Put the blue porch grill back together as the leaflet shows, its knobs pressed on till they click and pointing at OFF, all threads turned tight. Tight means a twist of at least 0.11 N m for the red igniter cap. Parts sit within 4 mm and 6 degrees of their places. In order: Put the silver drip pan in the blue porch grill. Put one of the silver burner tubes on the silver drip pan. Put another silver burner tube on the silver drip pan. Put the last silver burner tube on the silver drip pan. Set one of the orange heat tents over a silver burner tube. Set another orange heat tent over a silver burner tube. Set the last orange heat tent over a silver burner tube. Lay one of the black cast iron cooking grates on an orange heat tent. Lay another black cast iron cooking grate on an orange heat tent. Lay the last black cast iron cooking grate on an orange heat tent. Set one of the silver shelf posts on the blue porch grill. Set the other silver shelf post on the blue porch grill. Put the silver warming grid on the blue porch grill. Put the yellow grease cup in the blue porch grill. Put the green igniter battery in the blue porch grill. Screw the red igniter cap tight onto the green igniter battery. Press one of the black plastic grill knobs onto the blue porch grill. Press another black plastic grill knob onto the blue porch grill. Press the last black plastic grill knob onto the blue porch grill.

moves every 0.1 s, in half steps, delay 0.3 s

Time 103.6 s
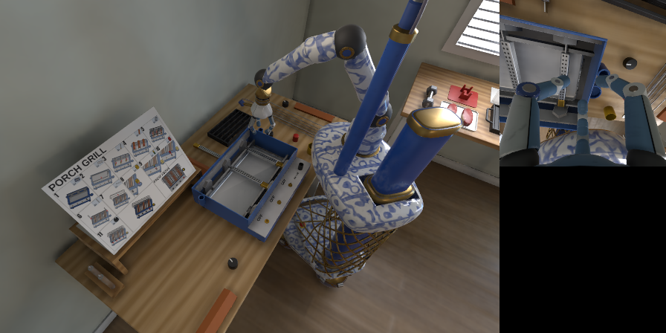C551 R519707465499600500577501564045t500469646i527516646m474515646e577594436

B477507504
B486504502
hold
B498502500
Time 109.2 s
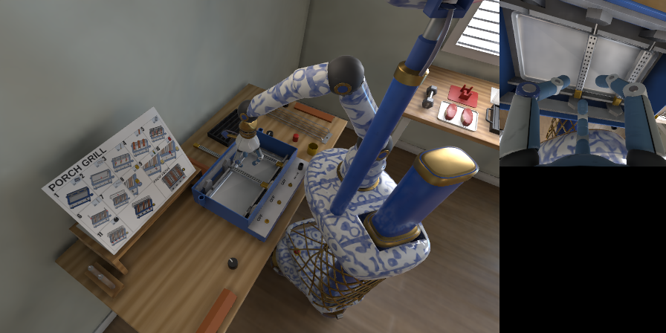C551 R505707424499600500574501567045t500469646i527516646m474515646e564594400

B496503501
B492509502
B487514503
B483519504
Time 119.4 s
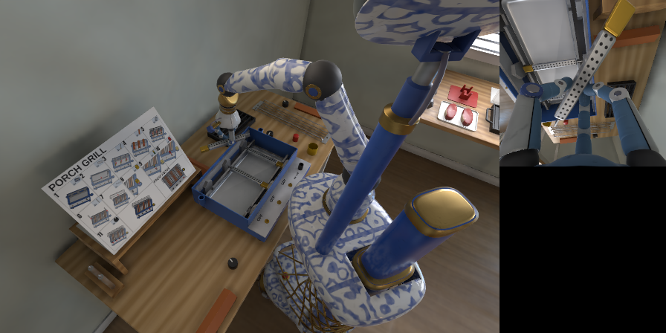C551 R488689432496600502451496587012t500474646i506506643m495506643e553590390

R519520445495426496500
R510518454497434497500
R503514467497448497500
R499512476496458498500
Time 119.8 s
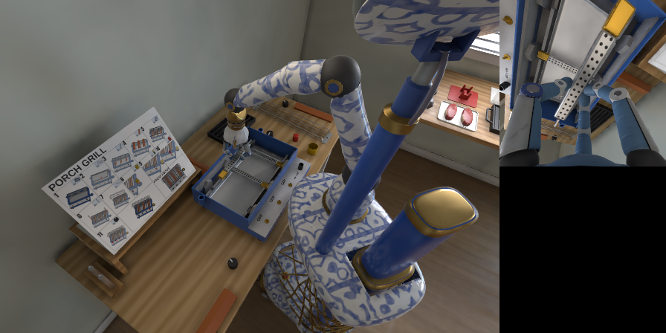C551 R496694417500600500410500544012t500474646i506506643m495506643e558587388

R496514474494452498500
R491516470494440498500
R484520465494430498500
R477522462494424498500
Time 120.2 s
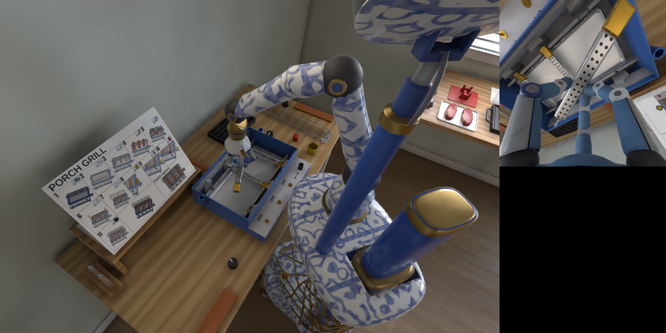C551 R496697410502600498400502506012t500474646i506506643m495506643e557587388

R470522464494420500500e468518504
R464524466494422500500
R464532468494426500500
R468542472494436500500
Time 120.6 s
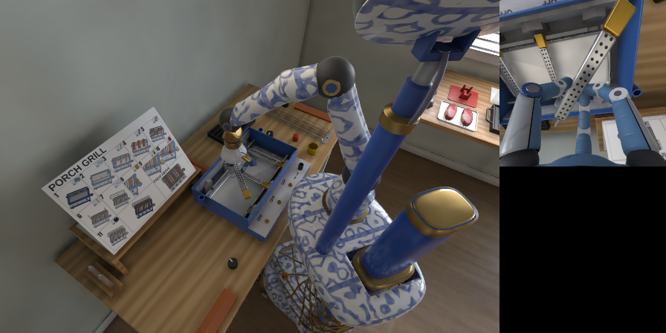C551 R493701403505600497408503461012t500474646i506506643m495506643e553590390

R481552483496460500500
R493554495
R500538500499498502500
R500518500
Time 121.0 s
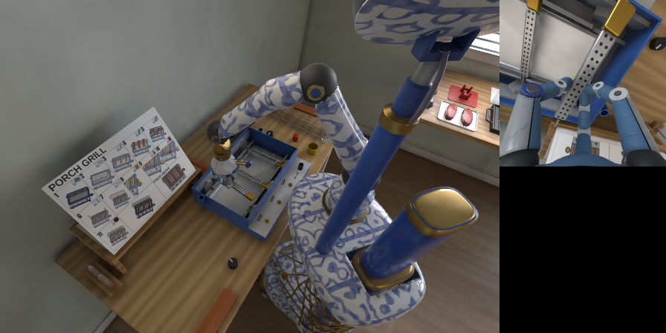C551 R485710396508600495445500417012t500474646i506506643m495506643e542597393

R501504498500500500500
R500500500
hold
hold
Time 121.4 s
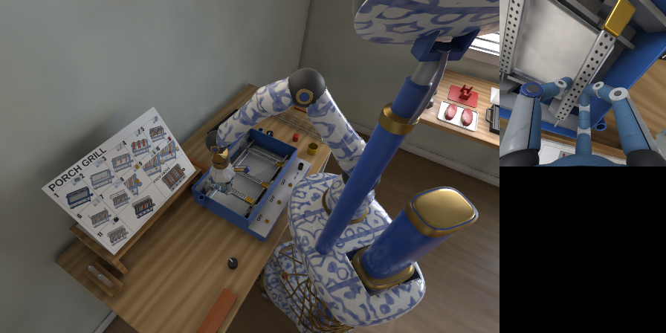C551 R485717395507600495448500415012t500474646i506506643m495506643e540600394

hold
R499508502494502498500
R497520503490502498500
R497532503492500499500
R498536499
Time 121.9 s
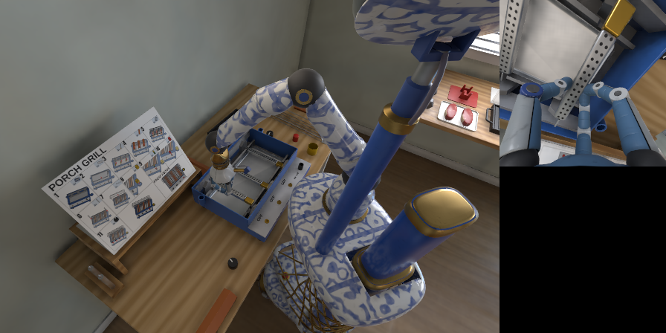C551 R485718395508600495448499415012t500474646i506506643m495506643e539600395

R500538500
R502538501
R502540501
R500536500
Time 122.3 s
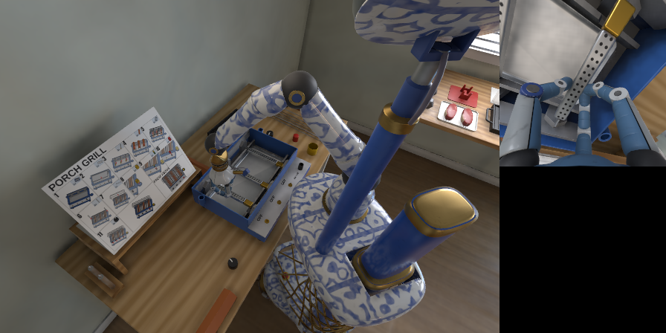C551 R484725395509599490447496415012t500474646i506506643m495506643e535605398

R500520500
hold
hold
R500502500t500513495i487491491m513491491
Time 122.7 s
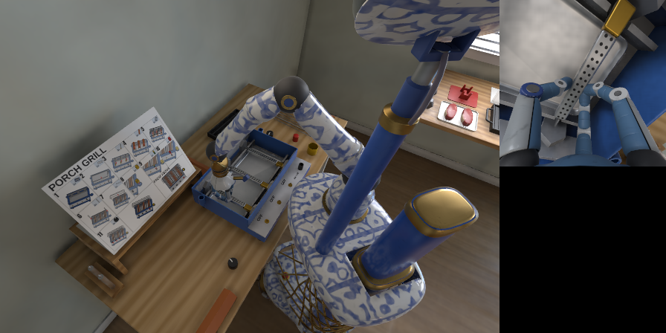C551 R484733396509599490447496415012t500474646i506506643m495506643e532609399

Rt500499500i499500500m501500500
Ri501500500m499500500
Rt500499500i501500500m499500500
Rt500499500i501500499m499500499
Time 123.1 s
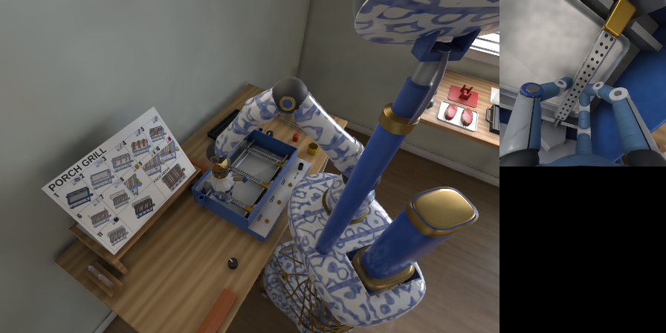C551 R484733396509599490447496415014t500474646i506507644m495507644e532609399

Rt500498499i502501499m498501499
Rt500491500i514506501m486506501
Rt500490501i521509502m478509502
Rt500494501i517507502m482507502
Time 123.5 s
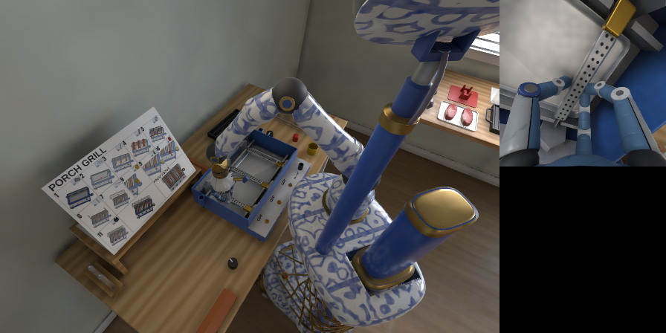C551 R484733396509599490447496415018t500471646i508508644m493508644e532609399

Rt500500501i509503501m491503501
Rt500503500i502500501
Rt500504500m500500501
Rt500504500
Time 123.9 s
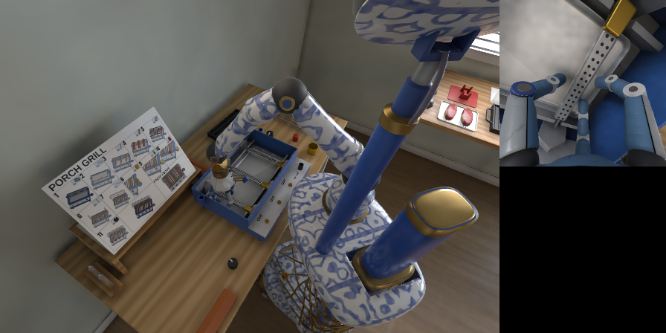C551 R484733396509599490447496415049t500463647i526516646m474516646e532609399

Rt500504500
Rt500502500
R500482500t500494500i506503500m494503500
R501454498t500488500i511506500m489506500
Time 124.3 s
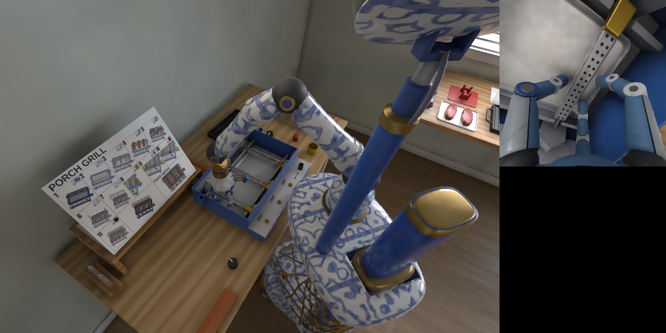C551 R484733396509599490447496415046t500468647i527515646m473516647e532609399

R502424494t500484500i515509500m485508500
R500398489500496500500t500483500i516509500m484509500
R496404462500484500500t500487500i512507500
R495434418498468504500
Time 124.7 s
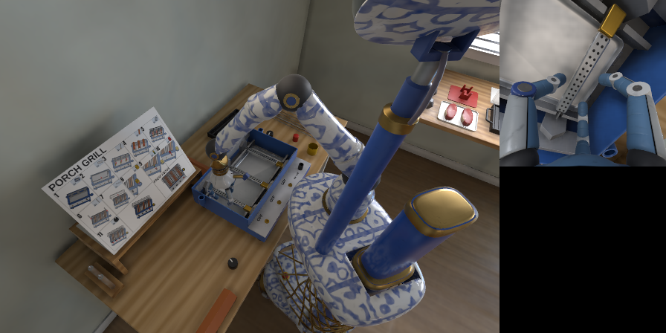C551 R484724395508599490447496415067t500458647i536520647m464521647e536604398

R495466387500456506500
R495482377500450506500
R493492376500448504500e488498452
R493504376498450504500e481506451
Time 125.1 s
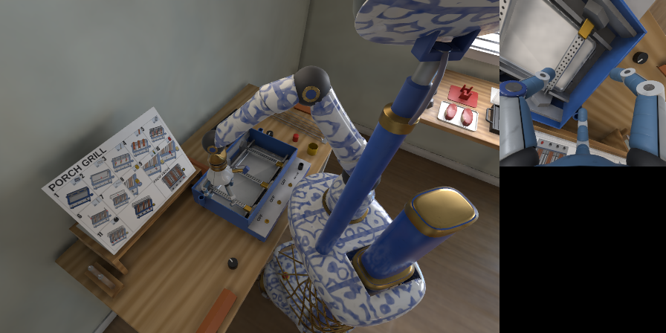C551 R484709380507599492466495406093t500445647i547527647m453527647e543596390

R493518376498450506500
R494530378500452506500
R495538381500452506500
R496546384500454504500
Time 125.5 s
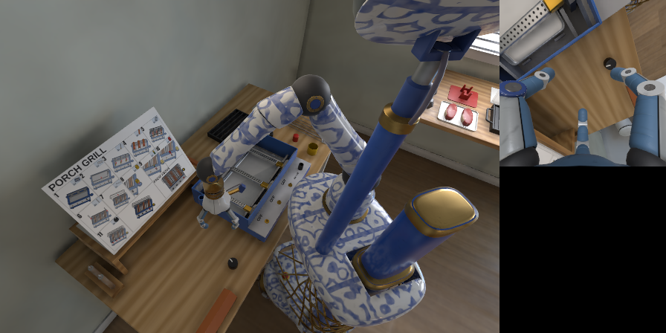C551 R482710353506600495504494400093t500445647i547527647m453527647e539598380

R496550386500454504500
R494550385500454504500
R495548387500454506500
R496550386500454506500
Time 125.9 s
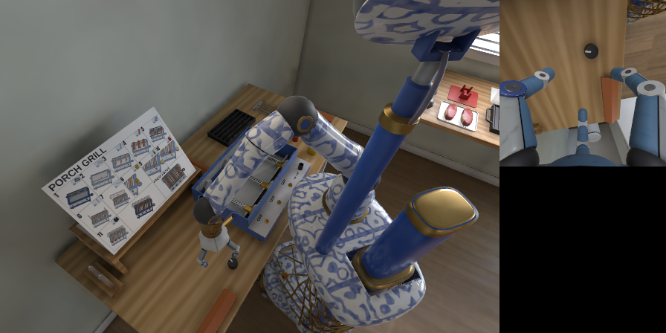C551 R482718331505600497535496406093t500445647i547527647m453527647e532604372

R494550385500454504500
R493550387500454504500
R495544403500460504500
R497532425500468504500
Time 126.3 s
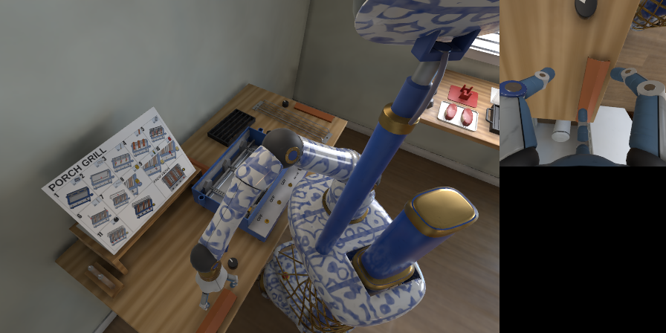C551 R481730303503600499568498427093t500445647i547527647m453527647e522620353

R499520450501480503500
R498510473499490502500
R499504491499496502500
hold
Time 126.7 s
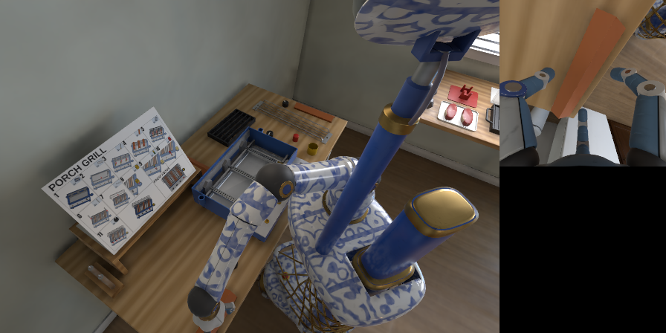C551 R480738285501600501584500446093t500445647i547527647m453527647e521633341

hold
hold
hold
hold
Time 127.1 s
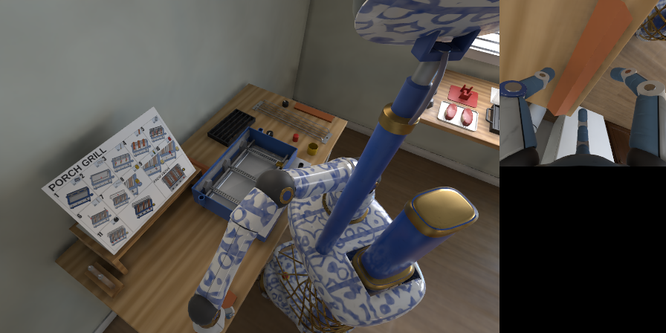C551 R480738284500600501585500447093t500445647i547527647m453527647e521634340

R502512496
R505526493498500499500
R504534495
R502534501
R500534500
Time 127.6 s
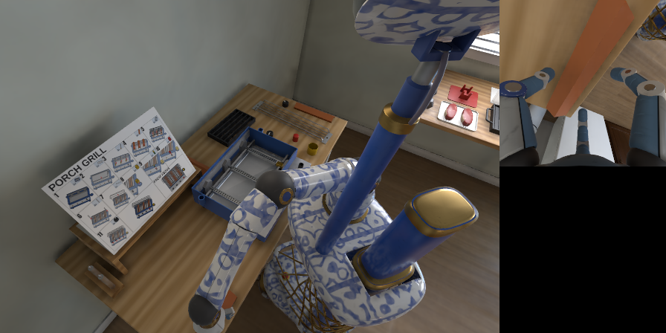C551 R480740284500600500585500447093t500445647i547527647m453527647e521634340

R500532500
R500524500
R502516501
Rm498500500
